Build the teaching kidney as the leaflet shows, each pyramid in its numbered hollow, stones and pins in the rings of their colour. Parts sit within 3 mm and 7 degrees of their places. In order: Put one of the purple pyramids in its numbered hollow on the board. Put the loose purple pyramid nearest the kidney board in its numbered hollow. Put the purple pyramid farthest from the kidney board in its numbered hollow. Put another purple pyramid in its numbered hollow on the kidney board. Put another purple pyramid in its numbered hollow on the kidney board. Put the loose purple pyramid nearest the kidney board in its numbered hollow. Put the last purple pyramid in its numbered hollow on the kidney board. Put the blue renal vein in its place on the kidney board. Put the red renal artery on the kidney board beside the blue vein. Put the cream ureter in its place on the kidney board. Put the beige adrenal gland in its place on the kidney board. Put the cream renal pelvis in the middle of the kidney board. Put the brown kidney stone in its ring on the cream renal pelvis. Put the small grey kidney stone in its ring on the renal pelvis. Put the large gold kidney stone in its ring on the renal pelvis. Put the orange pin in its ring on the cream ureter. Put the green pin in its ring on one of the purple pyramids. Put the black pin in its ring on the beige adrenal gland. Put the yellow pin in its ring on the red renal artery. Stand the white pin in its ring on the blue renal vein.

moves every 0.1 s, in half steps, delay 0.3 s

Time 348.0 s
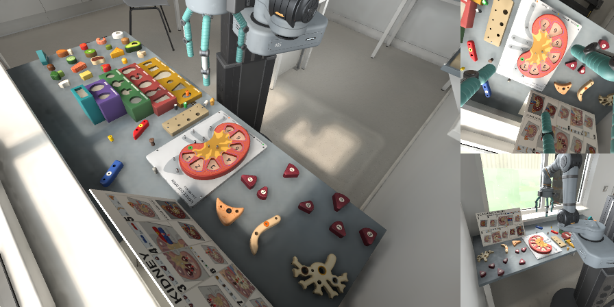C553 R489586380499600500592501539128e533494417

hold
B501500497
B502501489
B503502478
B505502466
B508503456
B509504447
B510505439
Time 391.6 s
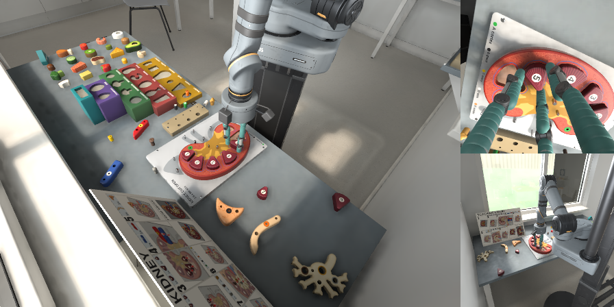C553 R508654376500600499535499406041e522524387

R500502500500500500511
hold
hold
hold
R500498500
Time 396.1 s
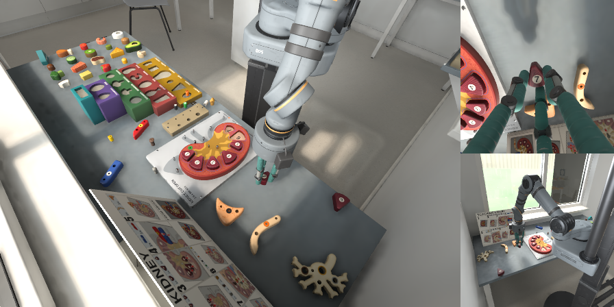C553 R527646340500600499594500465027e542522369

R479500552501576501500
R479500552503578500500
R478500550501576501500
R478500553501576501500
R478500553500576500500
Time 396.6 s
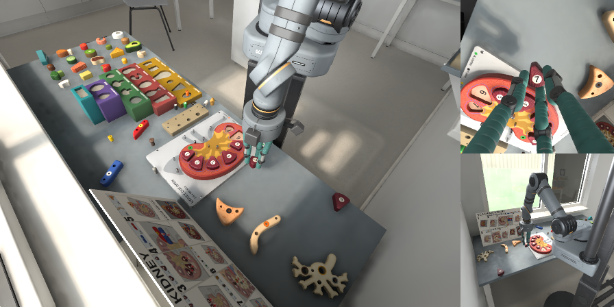C553 R521645354500600499547499412027e539520377

R478500550501578499500
R478500550503576500500
R476500552501576501500
R478500553501576501500
R479500552501576501500e486496533
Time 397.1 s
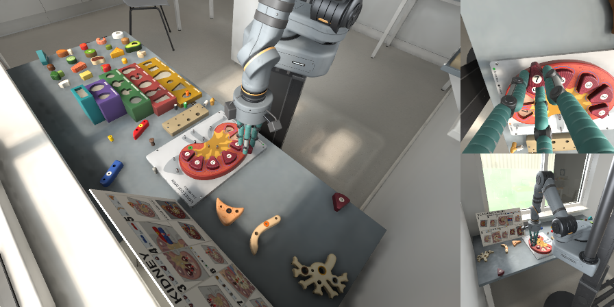C553 R515645368500600499477499403027e533518385

R478500550503576500500e486498533
R478500550503576500500e478500529
R478500550501576501500
R478502550501576501500
R481512550500574500500
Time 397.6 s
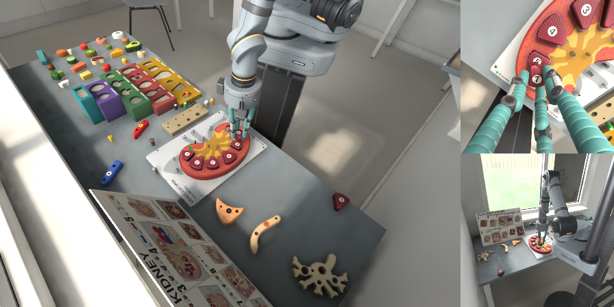C553 R509645382500600500419500442027e528516394

R482522546500568500500
R487530532503544500500
R495530514503520500500
R497518503
hold
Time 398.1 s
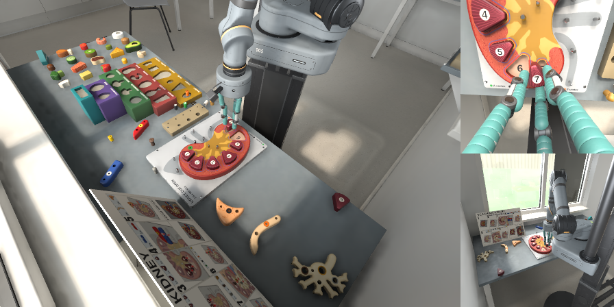C553 R504648395500600499400500506027e520517402

hold
hold
hold
R504506498499500501500
R506510500497498503500
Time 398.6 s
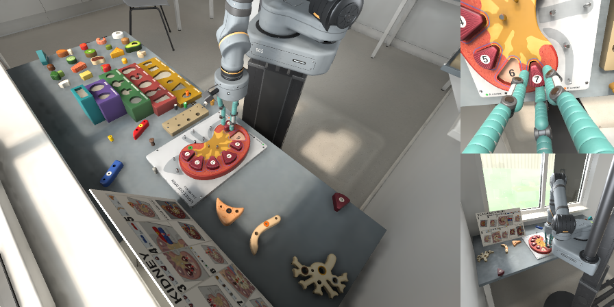C553 R503652397500600500401500515027e516520402

R504512501
R500514500
R499514499
R500512500
R500506500
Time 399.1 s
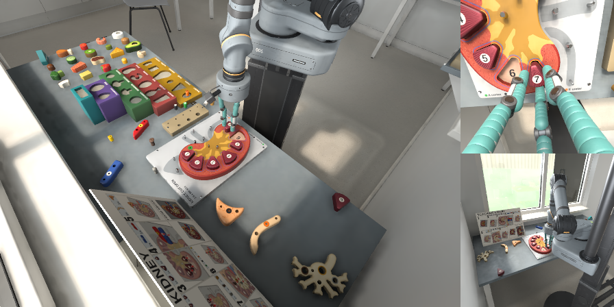C553 R504653397499600499401499514027e517522402

hold
hold
R500502500500500500511
hold
R500502500
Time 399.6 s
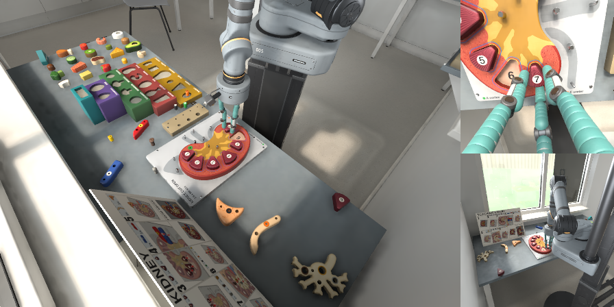C553 R504655397498600499401499514027e516524402

hold
R500492500
R500476500
R510458493500496500500
R526448481500490500500
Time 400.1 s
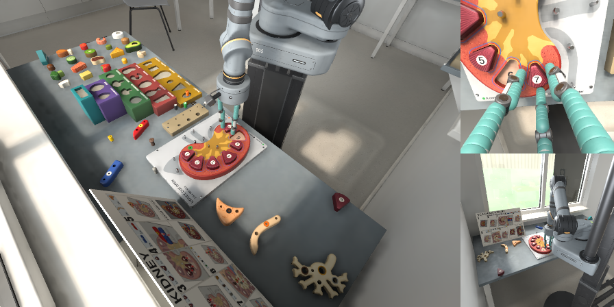C553 R504656397498600499401499514038e516524402

R550456461500482500533
R572478444501474499500
R585496435501468499500e568496454
R588502432501466499500e576506459
R590500433499468499500e575504463
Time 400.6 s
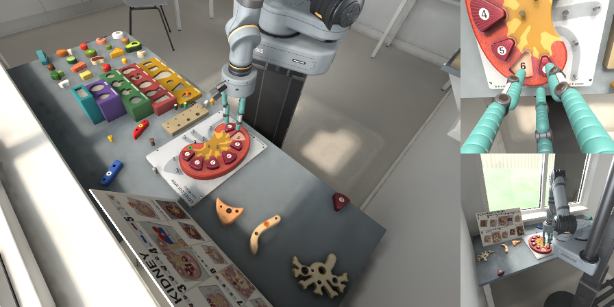C553 R509646393498600499400498507040e525515400

R590500433499468499500e572500461
R587502433500468497500
R585500429500466497500
R588500429499466499500
R588500432499468499500
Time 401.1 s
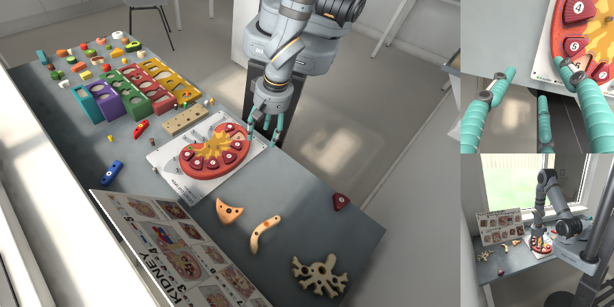C553 R532645375499600499403499477072e544515388

R588500432499468499500
R587500430499468499500
R588502429499468499500
R587500430500468497500
R588500429500466497500
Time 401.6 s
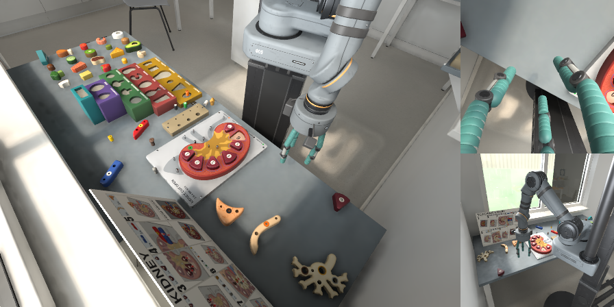C553 R556645356499600500414499449072e563517379

R585500429499466499500
R580508435499470499500
R567522445499474499500
R547534462497482497500
R522536479498492496500
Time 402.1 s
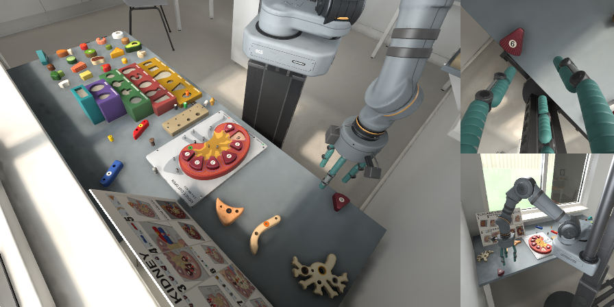C553 R579645338499600501434500425072e579523371

R505526491
R498512496499500499500
hold
hold
hold
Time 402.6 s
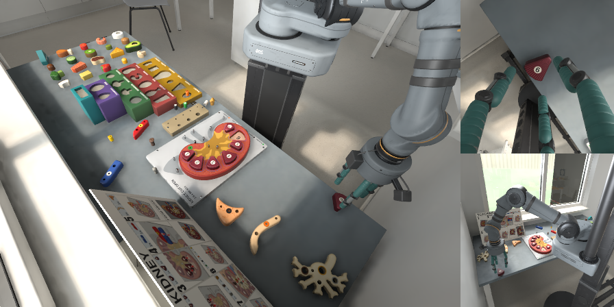C553 R590652329500600501445500417072e585532365

R497512497
R496526496
R496534496
R497536497
R499532499
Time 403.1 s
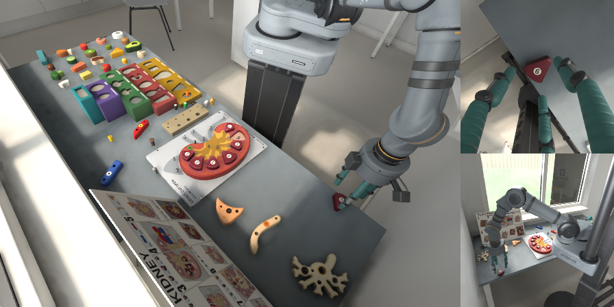C553 R590653329500600500445500417072e585533364

R500526500e503526500
R500514500e502512504
hold
hold
R500500500500502500478
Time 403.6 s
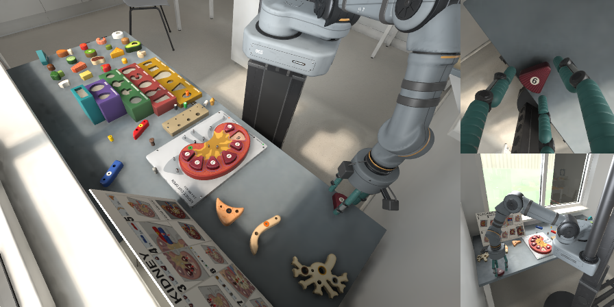C553 R589662328500600500445500417072e585540361

hold
R500500500500500500500
hold
hold
hold
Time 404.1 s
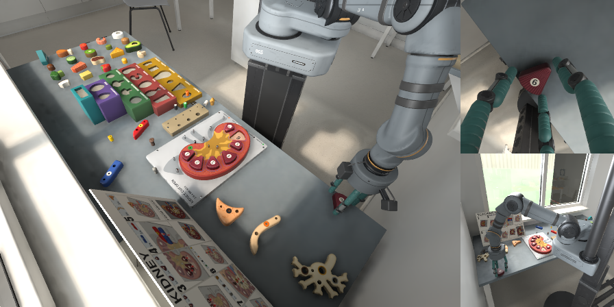C553 R589663328500600500444500417065e585540361

R500498500
R500486500
R500466500
R497438503
R489420509500502500500
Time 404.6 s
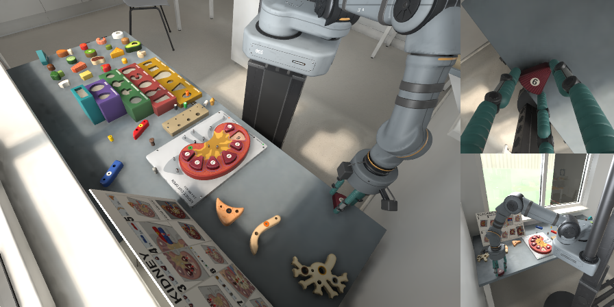C553 R589662328500600500444500417056e585540361

R463432528500508500500
R437458548501514501500
R421484558503518500500
R417496562503518500500
R415500565501520501500
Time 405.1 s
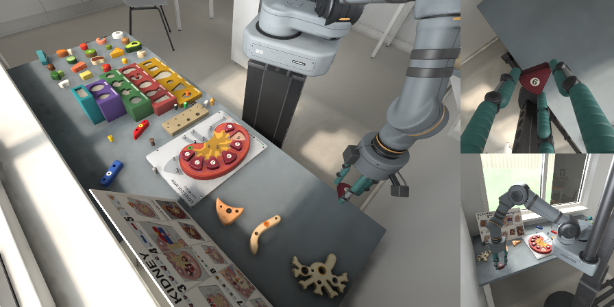C553 R586647331500600499442499418056e582527368

R415500565501520501500
R415500565501518501500
R416500564501518501500e441486525
R416502564501520501500e442490530
R416500564501520501500
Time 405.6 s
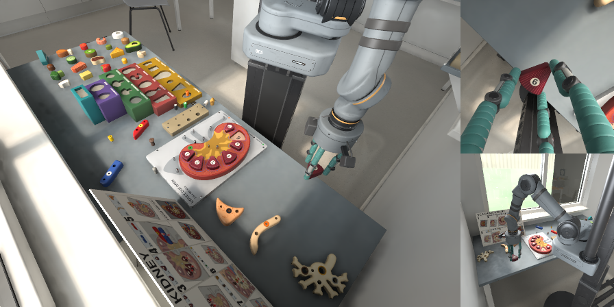C553 R564645347501600499429500430056e568519375

R416500564501518501500
R415500563501518501500
R416500561503520500500
R416500561503520500500
R415502563501518501500
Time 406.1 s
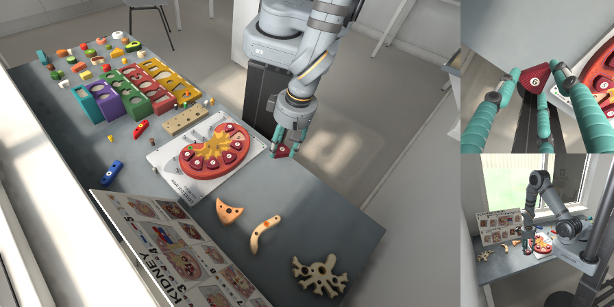C553 R541645365500600499418500443056e551515383

R415504563501518501500
R427512555501516501500
R441522543501514501500
R463530525e462528514
R483528512e482528508
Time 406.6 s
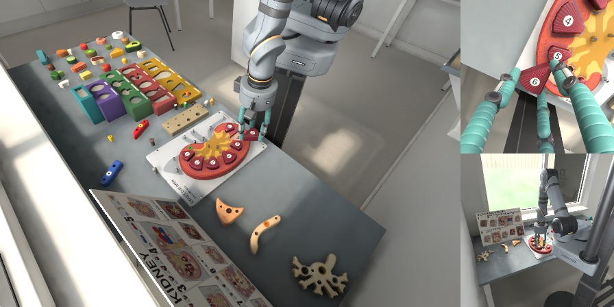C553 R519645382500600499409500458056e531515391

R497516503e496516499
Re500506497
hold
R500500500
R500502500499502499500
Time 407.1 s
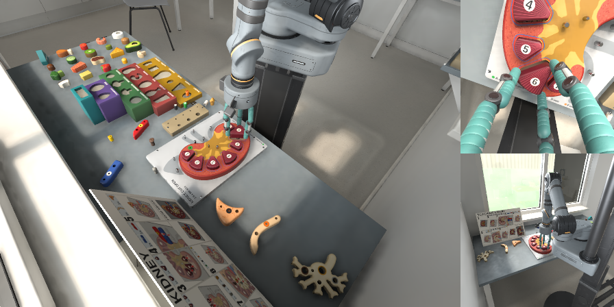C553 R510652388500600500407500464056e522520394

R501506499497502500500
R503510497496502502500
R501512499
R500512500
R499512499
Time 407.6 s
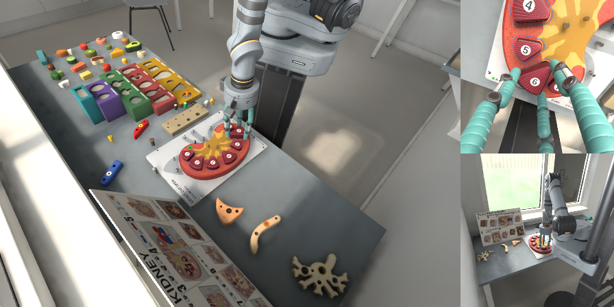C553 R510652388500600499406500465056e522521395

R500512500
hold
hold
hold
R500502500500500500510
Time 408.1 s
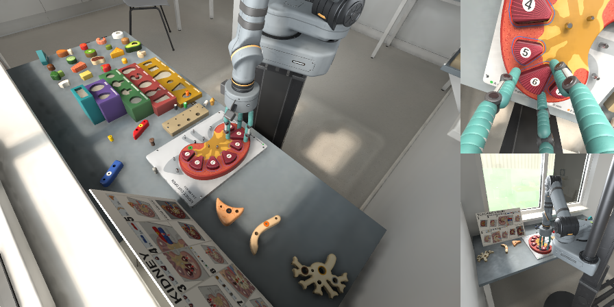C553 R510656388499600498406499465056e523524396

hold
hold
hold
hold
hold
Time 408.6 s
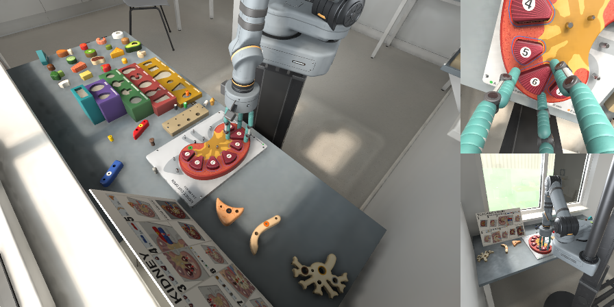C553 R510656388499600498406499465060e522524395

R499492499
R499476499
R488460495500492500500
R470448488499478499500
R443456479500460497494
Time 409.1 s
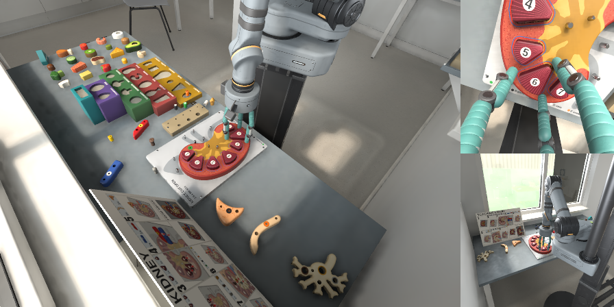C553 R510655388499600498406498465066e523524396

R415478468501442499500
R400498461500432500500
R395502460500428500500
R397500461500428500500
R397500461499426501500
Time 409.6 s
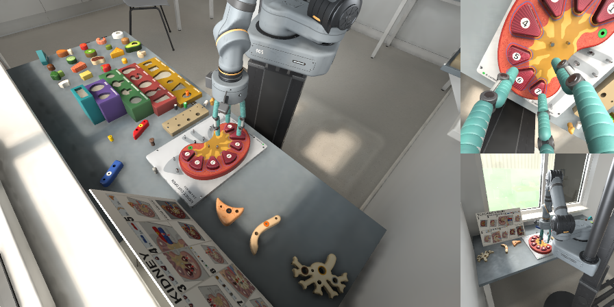C553 R499645384500600498420499440061e520517395

R395500460497426500500
R395500460497428500500
R395500460497426503500
R398500460497428503500
R397500461497428503500
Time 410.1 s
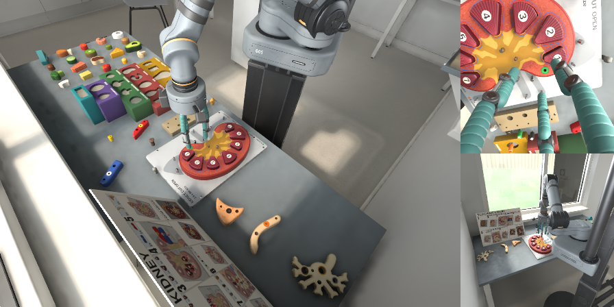C553 R471645373502600500475500403060e503525388

R394502461497426500500
R397502461497426500500
R395500460497426503500
R398500460497428503500
R395500460496428502500
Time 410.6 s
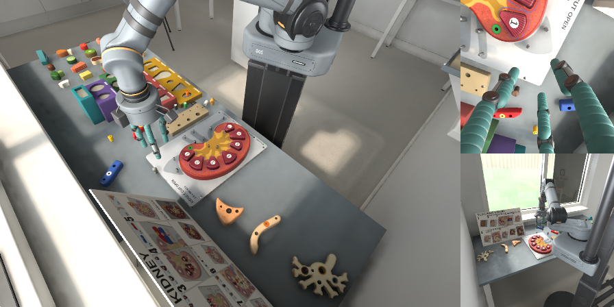C553 R443645363501600501541500409060e484534381

R401508463496432502500
R413520468496440502500
R440530474497456503500
R470534486497478503500
R491526492
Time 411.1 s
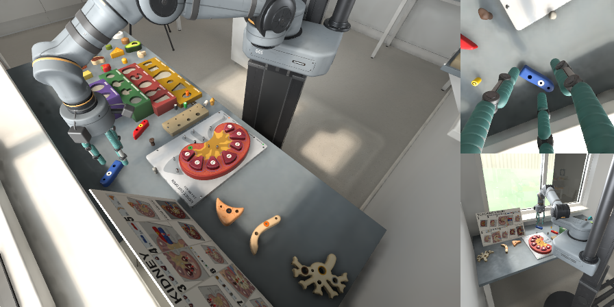C553 R415646353501600501589500454060e462549378

R497512497
hold
hold
hold
R500516503
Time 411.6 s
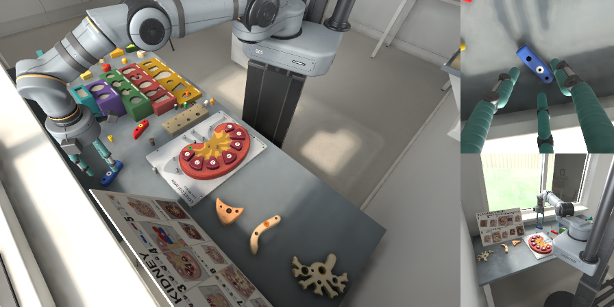C553 R407652350500600500596500473060e455561379

R499530507
R499540507500502500500
R497538503
R499534501
R500528500500500500471
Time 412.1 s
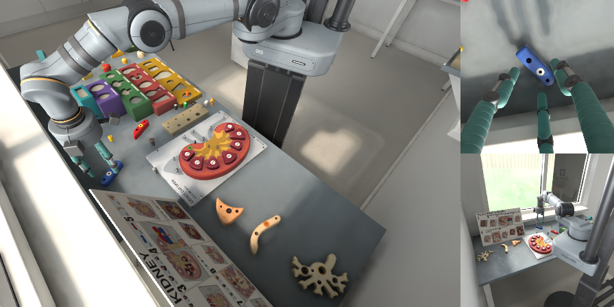C553 R407655350500600500596500473060e455563380

R500516500
hold
hold
hold
hold
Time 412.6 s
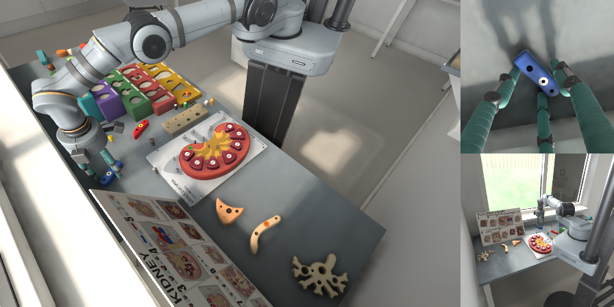C553 R407663351500600500596500472055e454570380

hold
hold
R500498500
R500484500
R500464500
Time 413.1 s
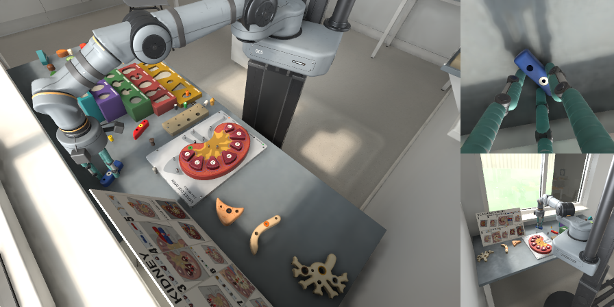C553 R407663351500600500596500472039e454570380

R506434503500504500500
R516414509500512500500
R542428525501534499500e542410498
R567460540503552497500
R584484548504566498500
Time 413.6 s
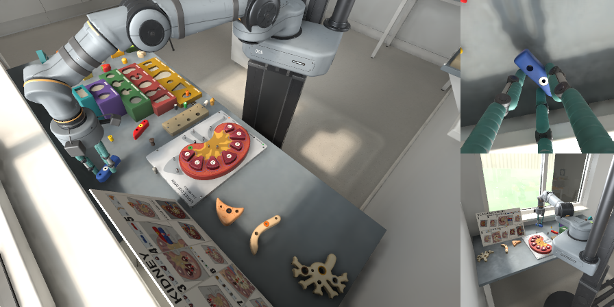C553 R407653351499600499595500470039e455562380

R594494555504574498500
R597500557501578499500
R597500560501578499500
R598500559503580497500
R597500557503578497500
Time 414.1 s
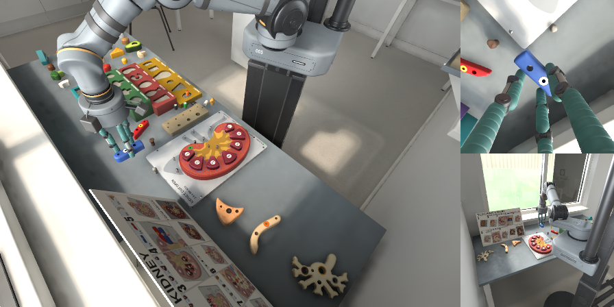C553 R427645362499600499566500425039e471541382

R597502557503578497500
R595502556503578497500
R597500557503578497500e564472534
R594500557503576497500e561474535
R585510552503570497500e548486531
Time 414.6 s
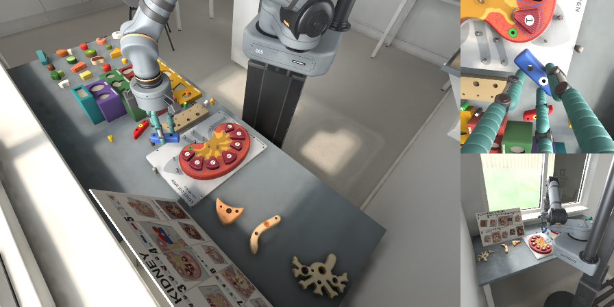C553 R453645378499600499499499400039e490529390

R574524544503562497500e532498524
R549534529501540499500e508508512
R523534513503518500500e493518499
R506524503501506499500
hold
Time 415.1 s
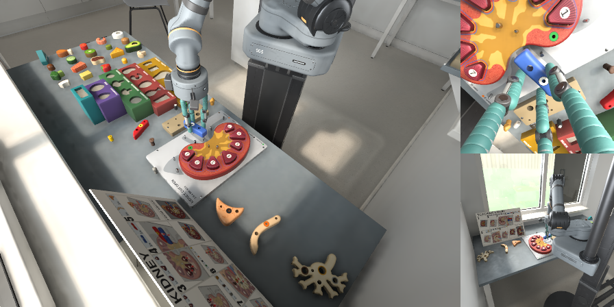C553 R475648391500600499440499420039e504523399

hold
hold
R500506503501500501500
R502514504503500503500
R502518504
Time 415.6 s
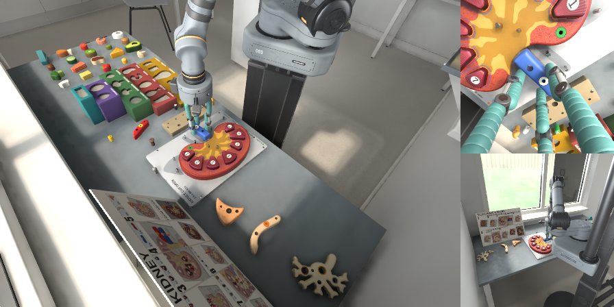C553 R477652392500600500436500423039e503526399

R501518501
R500518500
R500518500
R500518500
R500514500
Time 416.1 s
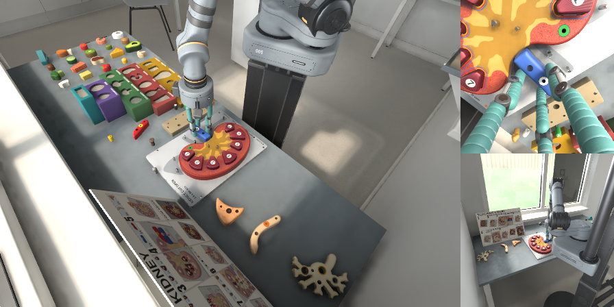C553 R477656392499600501436500423039e502528398

R500508500
hold
hold
R497502500501500501511
R496500502
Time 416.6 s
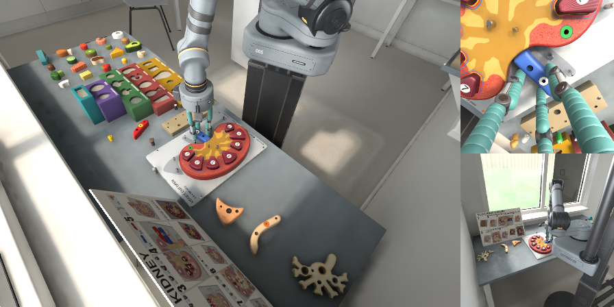C553 R477660392499600500436500423039e500531398

hold
R497498500500500500500
R500486500
R499468501
R490446502500502500500
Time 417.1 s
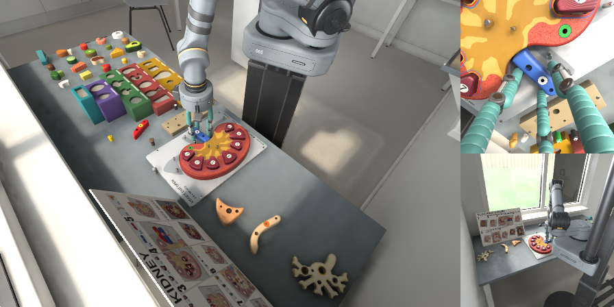C553 R476660393499600501436500423050e500531398

R476434505500506500489
R447446510501512501500
R417470516501520501500
R399490521501524501500
R396500521502524504500
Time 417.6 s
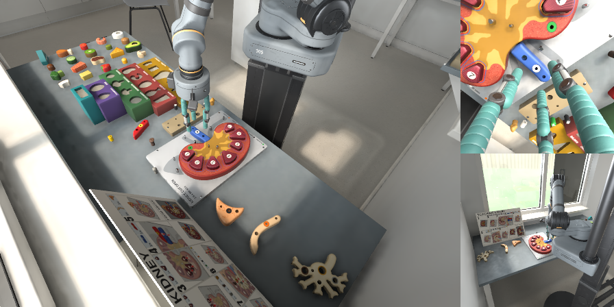C553 R473648393498600501434499425048e503524399

R399500521502524504500
R399498521502524504500
R396500521503526506500
R399504521503524506500e446540505
R413514517502520504500
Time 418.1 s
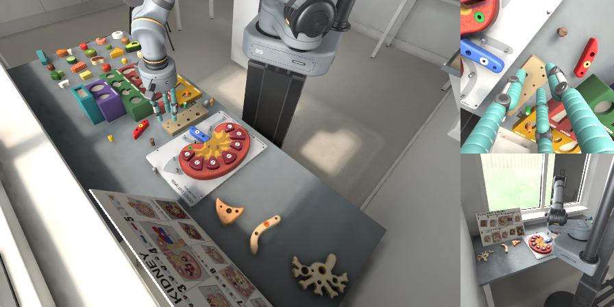C553 R446645399496600503419499441039e490527401

R431524515502516504500
R459530509502510504500
R482528502
R497516500
hold
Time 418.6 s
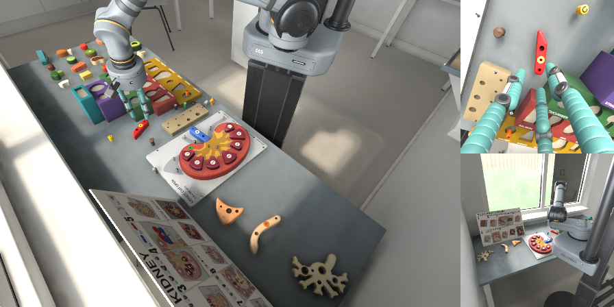C553 R423649404495600507409498458039e474537403

R500500500
hold
R501502499
R502512504
R502526507
R500536508
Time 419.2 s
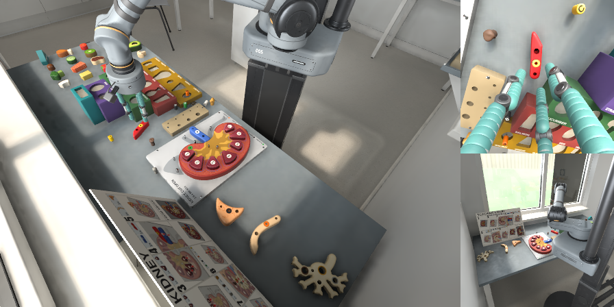C553 R422652404494600507409497458039e472540403

R500538508
R499532507
R497526503500502500480
R499514501
R500504500
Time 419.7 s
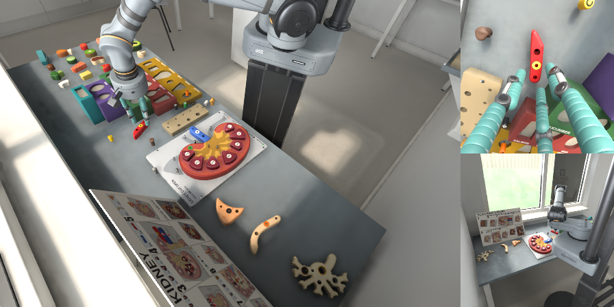C553 R423659406494600507409497458039e471545404

hold
hold
hold
R500498500
R500482500
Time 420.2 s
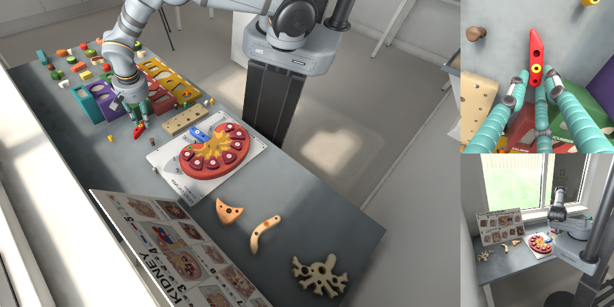C553 R422662406494600507409497459028e469548404

R501462499499498501500
R508434497500490500500
R521418492499480499500
R540436483498460496500
R560468474498442496500
